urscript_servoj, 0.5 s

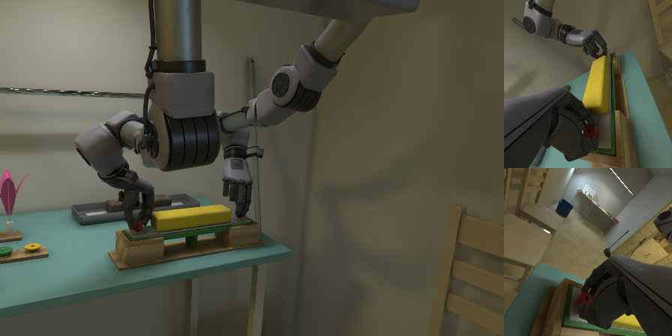R joints 32 -10 40 11 -108 -154, 418 -144 93, -5 7 -100, -94 32 7, 17, tips 15 31 124, 22 63 125, 5 62 125, -11 40 63, -27 38 57. L joints -4 -6 93 29 -68 -67, 415 137 93, 8 -2 -100, -52 85 -6, 17, tips 15 -30 124, 22 -63 125, 5 -62 125, -11 -40 63, -27 -38 57. Torso joints 631. Base. Camera -503 423 431, 82 -53 -20, -53 -85 7
servoj([0.5641, -0.1753, 0.6921, 0.2005, -1.8893, -2.6802]) # right
rq_move(210) # right
set_thumb([0.015, 0.031, 0.124]) # right
set_index([0.022, 0.063, 0.125]) # right
set_middle([0.005, 0.062, 0.125]) # right
set_ring([-0.011, 0.040, 0.063]) # right
set_little([-0.027, 0.038, 0.057]) # right
servoj([-0.0616, -0.1040, 1.6276, 0.5075, -1.1813, -1.1700]) # left
rq_move(209) # left
set_thumb([0.015, -0.030, 0.124]) # left
set_index([0.022, -0.063, 0.125]) # left
set_middle([0.005, -0.062, 0.125]) # left
set_ring([-0.011, -0.040, 0.063]) # left
set_little([-0.027, -0.038, 0.057]) # left
set_torso([0.631])
set_base([0.000, 0.000, 0.0000])

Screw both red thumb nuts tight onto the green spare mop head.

servoj([0.1739, -0.0217, 1.3690, 0.6977, -1.5908, -1.7114]) # right
rq_move(250) # right
set_thumb([0.019, 0.067, 0.106]) # right
set_index([0.020, 0.042, 0.117]) # right
set_middle([0.005, 0.044, 0.116]) # right
set_ring([-0.011, 0.041, 0.058]) # right
set_little([-0.027, 0.038, 0.053]) # right
servoj([0.3216, -0.0745, 1.1575, 0.5775, -1.7824, -2.0495]) # left
rq_move(250) # left
set_thumb([0.021, -0.068, 0.105]) # left
set_index([0.020, -0.043, 0.117]) # left
set_middle([0.005, -0.045, 0.116]) # left
set_ring([-0.011, -0.040, 0.059]) # left
set_little([-0.027, -0.039, 0.053]) # left
